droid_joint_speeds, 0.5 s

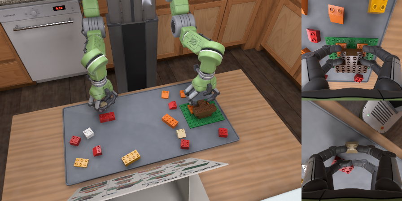R joints 1 -38 62 82 129 136 2, 384 -203 22, 0 0 -100, -59 81 0, 19, tips 18 -17 131, 18 18 131, -18 8 126, -18 -6 126. L joints 1 -21 62 69 125 141 39, 457 204 49, 0 0 -100, -8 100 0, 45, tips 18 31 131, 18 -30 131, -18 -30 130, -18 30 131. Torso joints 765. Base. Camera 1042 -136 806, -63 13 -76, 20 98 0

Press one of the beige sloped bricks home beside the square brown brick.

[-0.05, -0.08, 0.22, -0.03, -0.16, 0.22, -0.14, 0.97, 0.000, -0.008, 0.003, 0.000, 0.013, 0.005, 0.000, 0.012, 0.004, 0.000, -0.010, 0.005, 0.10, -0.15, 0.20, 0.03, -0.13, 0.16, -0.12, 0.74, 0.000, -0.009, 0.000, 0.000, 0.011, 0.000, 0.000, 0.011, 0.000, 0.000, -0.011, 0.000, 0.000, 0.000, 0.000, 0.000]
